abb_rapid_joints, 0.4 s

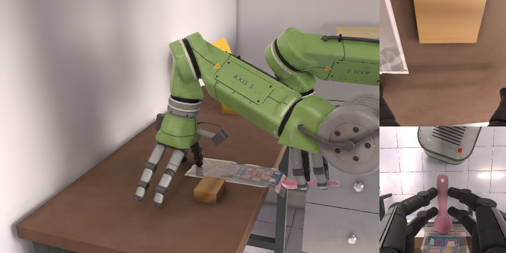R joints -37 7 74 17 59 -141 -18, 429 83 788, -22 -7 -97, -34 94 0, 14, tips 18 -15 146, 18 15 146, -18 16 146, -18 -16 146. L joints 4 29 18 64 39 -129 -31, 643 265 787, 14 13 -98, -33 94 8, 126, tips 18 101 127, 18 -103 128, -18 -101 129, -18 100 130. Torso joints 605. Base. Camera 138 773 1175, 62 -70 -35, -76 -65 -3
T_ROB_R: MoveAbsJ [-36.7,6.9,73.7,16.5,58.9,-141.2,-17.5], vmax, fine, tool0;
T_ROB_R: g_MoveTo 13.7;
T_ROB_R: Set_thumb [18.4,-14.7,146.2];
T_ROB_R: Set_index [18.4,15.0,145.9];
T_ROB_R: Set_middle [-18.4,15.8,146.5];
T_ROB_R: Set_ring [-18.4,-16.1,146.1];
T_ROB_L: MoveAbsJ [3.6,29.2,18.2,64.1,39.1,-129.0,-30.7], vmax, fine, tool0;
T_ROB_L: g_MoveTo 126.1;
T_ROB_L: Set_thumb [18.4,101.4,127.0];
T_ROB_L: Set_index [18.4,-102.8,128.1];
T_ROB_L: Set_middle [-18.4,-101.1,129.4];
T_ROB_L: Set_ring [-18.4,100.3,129.9];
Set_torso [604.9];
Set_base [0.0,0.0,0.0];

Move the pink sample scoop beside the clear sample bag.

T_ROB_R: MoveAbsJ [-36.5,9.3,71.5,16.0,58.5,-140.7,-18.1], vmax, fine, tool0;
T_ROB_R: g_MoveTo 0.0;
T_ROB_R: Set_thumb [18.4,-11.5,145.2];
T_ROB_R: Set_index [18.4,10.6,144.6];
T_ROB_R: Set_middle [-18.4,9.5,144.4];
T_ROB_R: Set_ring [-18.4,-10.0,144.1];
T_ROB_L: MoveAbsJ [3.5,29.3,18.1,64.1,38.8,-128.9,-30.7], vmax, fine, tool0;
T_ROB_L: Set_thumb [18.4,101.9,126.4];
T_ROB_L: Set_index [18.4,-102.9,128.5];
T_ROB_L: Set_middle [-18.4,-102.2,128.2];
T_ROB_L: Set_ring [-18.4,102.2,128.2];
Set_base [0.0,0.1,0.0];
